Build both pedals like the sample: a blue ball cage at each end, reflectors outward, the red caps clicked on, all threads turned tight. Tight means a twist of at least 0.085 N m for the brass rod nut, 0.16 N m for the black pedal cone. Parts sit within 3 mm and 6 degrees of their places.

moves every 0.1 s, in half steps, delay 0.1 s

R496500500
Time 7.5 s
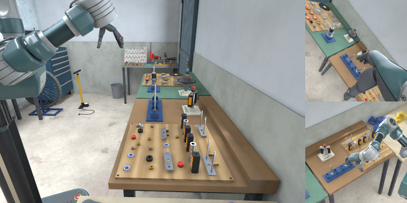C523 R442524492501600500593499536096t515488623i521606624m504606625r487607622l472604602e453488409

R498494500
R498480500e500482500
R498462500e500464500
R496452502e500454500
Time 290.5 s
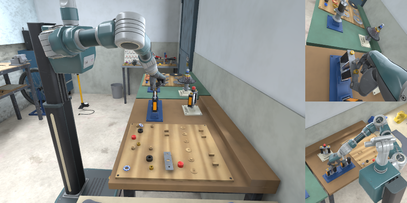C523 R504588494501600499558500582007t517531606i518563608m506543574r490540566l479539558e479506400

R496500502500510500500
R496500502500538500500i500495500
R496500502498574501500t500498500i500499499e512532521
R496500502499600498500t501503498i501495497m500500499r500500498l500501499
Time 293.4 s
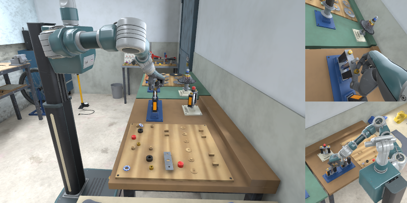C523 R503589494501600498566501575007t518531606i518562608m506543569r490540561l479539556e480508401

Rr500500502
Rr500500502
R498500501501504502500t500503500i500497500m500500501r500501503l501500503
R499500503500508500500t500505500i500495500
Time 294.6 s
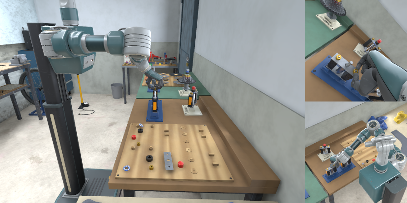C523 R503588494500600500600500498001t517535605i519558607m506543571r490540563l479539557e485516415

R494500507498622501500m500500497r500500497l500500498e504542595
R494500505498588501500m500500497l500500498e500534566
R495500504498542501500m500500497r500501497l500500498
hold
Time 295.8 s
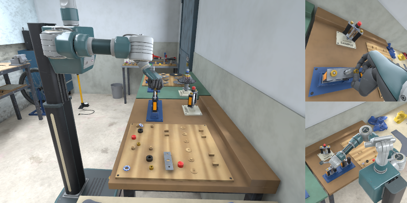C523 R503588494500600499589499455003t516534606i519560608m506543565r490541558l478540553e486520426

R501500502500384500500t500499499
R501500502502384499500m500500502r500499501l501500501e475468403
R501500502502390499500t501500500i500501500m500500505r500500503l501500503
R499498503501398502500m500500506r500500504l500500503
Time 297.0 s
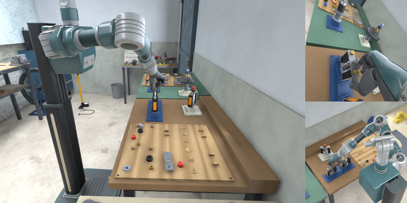C523 R504588494501600499559500581005t517533606i518561608m506544574r490541565l478539559e479506400

R496500502498560501500t501501498i501497498
R496500502500592500500t501506496i501493496m500500497r500500498l501501498e517540536
R496500502499610498500t502510494i502490494r500500497
R496498502499620498500m500500497l501501497e526532589
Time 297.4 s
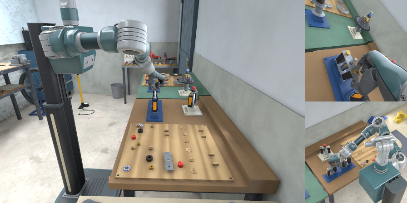C523 R504589494500600499585501553002t517534606i518558608m506544573r490541565l479539559e481512403

R495500503499622498500t502511494i502489494m500500497r500500497
R495500503497624499500m500500497r500500497l500500498e517534604
R495500503498624501500m500500497l500500498e509534601
R495498504498614501500m500500497r500500497l500500498
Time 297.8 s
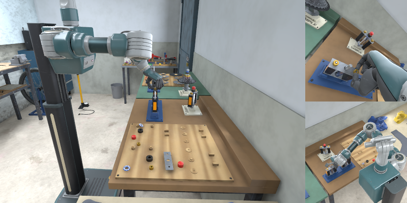C523 R503588494501600500596499471002t517535606i518558608m506544569r490541561l479540556e486519422

R495500504498574501500
R496500502498530501500m500500497r500501497l500501498
hold
Rt501509495i502491495m500501497l500501498
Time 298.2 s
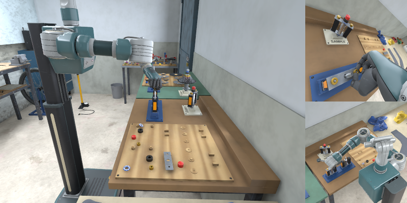C523 R503588494501600499566499425002t518535606i518558608m507544566r490541558l478540553e486525434

R498500501500498500500t500506497i501494497m500501499
R498500501500484500500t500502499i500498499m500500501l500500501
R498500501500464500500t500499500i500501500r500500501
R500500500500432500500t500499500
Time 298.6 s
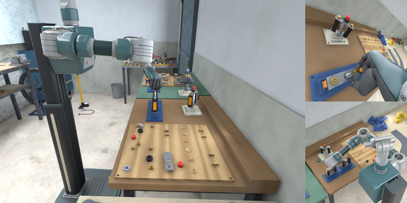C523 R503588494501600499569499428002t518534606i518558608m507545564r490542557l478541552e486524433

R502498499500404500500t500498500i500502500e498462428
R502498499500388500500t500497500i500502500
R500498500500384500500e486462403
R500500500501384502500
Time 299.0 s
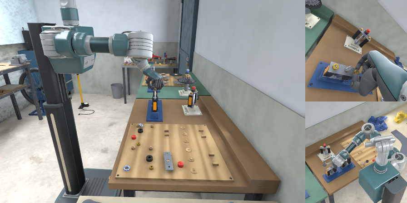C523 R504588494500600499598499481006t518532606i518561608m507544565r490542558l478541553e485518420

R501500502503386501500t500501500i500501500m500499504r500500502l500500502e474468406
R499500503502392499500t500501500m500500506r500500504
R497498503502398499500m500500506l501498503
R500498504503426501500m500500504r500500503l501498503e487466477
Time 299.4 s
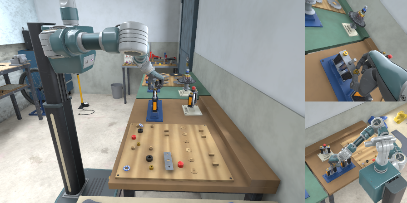C523 R504589494501600498582501558007t518531606i518562608m507543568r490541560l478541554e481511403

R504496505503466501500m500500503l501499503
R502498504r500500502
R496500502500500500500m500500502r500500502l500500502
hold
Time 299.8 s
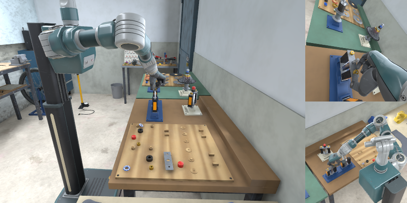C523 R504588495501600499558500581007t518532606i518562608m507544573r490541563l479539558e479506400

Ri500499500r500499502
R499500503500504500500t500505500i500495500
R499500503500510500500
R496502502500534500500t500502501i501495500
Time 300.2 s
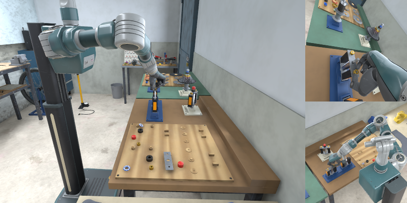C523 R504588494501600499559500581005t518533606i518561608m507543574r490540566l478539559e479507400

R496502500500568500500t500501499i500497498e510532517
R496500502500596500500t501505497i501494496m500500497r500500498l501500498
R497500503500612500500t502510494i502491494r500500497e525536572
R497500503499620498500t502511494m500500497l501501497
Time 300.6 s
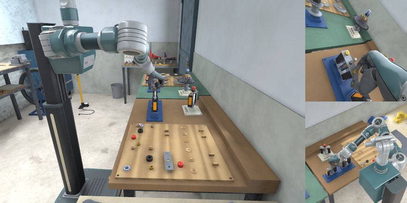C523 R503589494500600499587500549002t517534606i518558608m507543573r490540565l479539559e481512404

R496498502497622499500t501511494i502489494m500500497r500500497e523532606
R495500503498622501500m500500497r500500497l500500498
R495500504498622501500m500500497r500500497l500500498e508536598
R495500503498608501500m500500497r500500497l500500498
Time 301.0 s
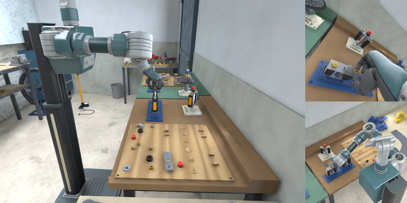C523 R503588494501600500594499466001t517535606i518558608m507544569r490540562l479540556e486520423

R495498504498564501500
R496498502498524501500i502489494m500500497r500501497l500501498
hold
hold
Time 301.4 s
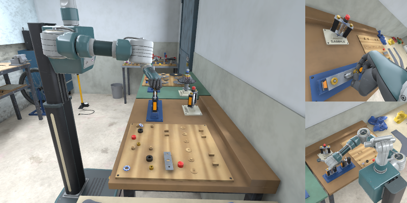C523 R503588494501600499566499425001t517535606i518558608m507544566r491541558l479540553e486525434

Rt502511494m500501498r499501499l500501499
hold
hold
R499498503r500501499
